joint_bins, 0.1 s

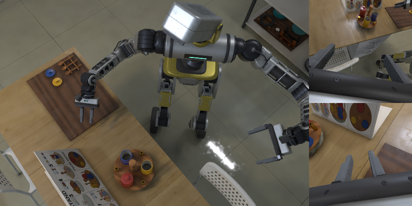R joints -29 22 48 115 -119 61 -30, 328 -499 118, 76 -2 -64, -4 -100 -2, 35. L joints 59 60 -31 93 -66 89 -43, 467 248 380, 16 -75 -64, -97 -24 4, 110. Torso joints 432. Base. Camera 864 -127 1511, -43 -3 -90, -10 99 2

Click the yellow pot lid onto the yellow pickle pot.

124 120 138 128 123 124 134 81 128 128 128 128 128 128 128 255 128 128 128 128
